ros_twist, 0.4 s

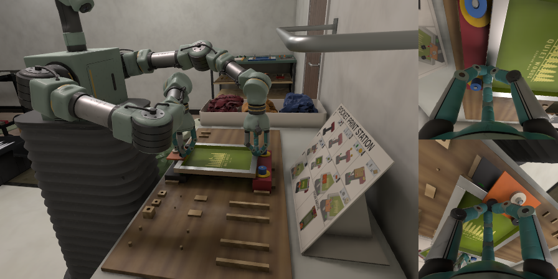R 371 -5 113, 0 1 -100, -7 100 1, 8, tips 0 -11 147, 14 8 140, -8 4 147. L 625 48 97, 0 0 -100, -81 -59 0, 0, tips 0 4 146, 5 -5 146, -5 -5 146. Base. Camera 661 -829 521, -21 90 -39, 98 21 -6

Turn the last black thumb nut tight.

right_twist: {linear: {x: 0.000, y: -0.002, z: 0.001}, angular: {x: -0.01, y: 0.00, z: -0.67}}
right_gripper: {position: 0.000}
right_thumb: {thumb_x: 0.000, thumb_y: 0.026, thumb_z: -0.016}
right_index: {index_x: -0.035, index_y: -0.021, index_z: -0.017}
right_middle: {middle_x: 0.031, middle_y: -0.017, middle_z: -0.022}
left_twist: {linear: {x: 0.001, y: -0.001, z: -0.001}, angular: {x: 0.00, y: 0.00, z: 0.00}}
left_gripper: {position: 0.023}
left_thumb: {thumb_x: 0.000, thumb_y: 0.000, thumb_z: 0.000}
left_index: {index_x: 0.000, index_y: 0.000, index_z: 0.000}
left_middle: {middle_x: 0.000, middle_y: 0.000, middle_z: 0.000}
cmd_vel: {linear: {x: 0.000, y: 0.000}, angular: {z: 0.000}}
